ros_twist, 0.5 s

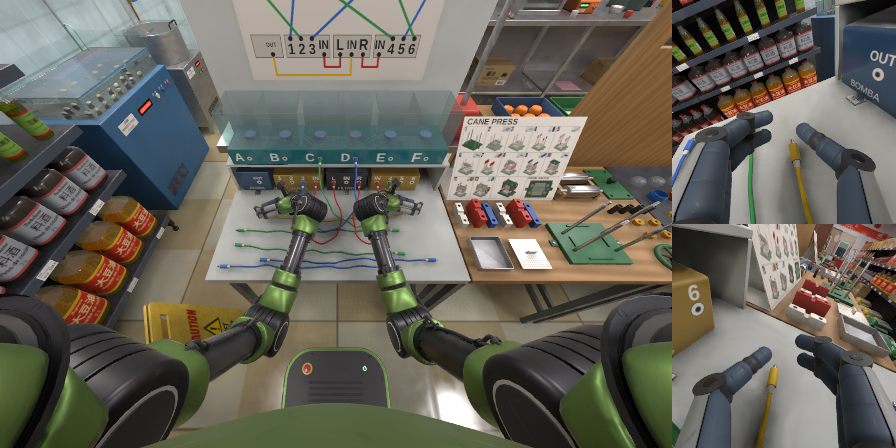R 630 -286 877, 18 -92 -34, -87 -31 38, 26, tips 0 -22 145, 12 21 147, -12 21 147. L 614 264 876, 11 93 -34, 89 -24 -38, 26, tips 0 22 145, 12 -20 146, -12 -21 146. Base. Head 0 55. Camera 106 0 1503, 57 0 -82, 0 -100 0

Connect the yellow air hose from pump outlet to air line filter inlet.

right_twist: {linear: {x: -0.002, y: 0.012, z: -0.048}, angular: {x: 0.00, y: 0.00, z: 0.00}}
right_gripper: {position: 0.006}
right_thumb: {thumb_x: 0.000, thumb_y: 0.018, thumb_z: -0.006}
right_index: {index_x: 0.000, index_y: -0.013, index_z: -0.004}
right_middle: {middle_x: 0.000, middle_y: -0.018, middle_z: -0.004}
left_twist: {linear: {x: -0.001, y: -0.012, z: -0.047}, angular: {x: 0.00, y: 0.00, z: 0.00}}
left_gripper: {position: 0.007}
left_thumb: {thumb_x: 0.000, thumb_y: -0.017, thumb_z: -0.004}
left_index: {index_x: 0.000, index_y: 0.014, index_z: -0.004}
left_middle: {middle_x: 0.000, middle_y: 0.015, middle_z: -0.003}
cmd_vel: {linear: {x: 0.000, y: 0.000}, angular: {z: 0.000}}
head: {pan: 0.00, tilt: 0.00}
